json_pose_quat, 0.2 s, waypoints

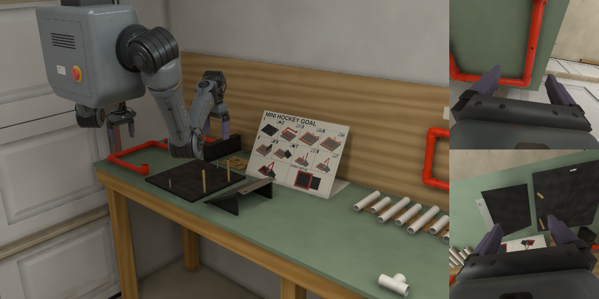R 463 -18 280, 0 0 -100, 0 100 0, 94. L 416 583 143, 0 3 -100, -100 2 0, 94. Base. Camera -720 -1283 873, 65 67 -36, 71 -71 -4
{"right": {"position": [0.463, -0.018, 0.280], "rotation": [0.000, 0.000, -1.000, 0.000], "gripper": 0.094}, "left": {"position": [0.416, 0.583, 0.143], "rotation": [0.010, -0.700, 0.714, 0.009], "gripper": 0.094}, "base": [0.000, 0.000, 0.000]}

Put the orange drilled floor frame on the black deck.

{"left": {"position": [0.397, 0.585, 0.132], "rotation": [0.004, -0.718, 0.696, 0.001]}}
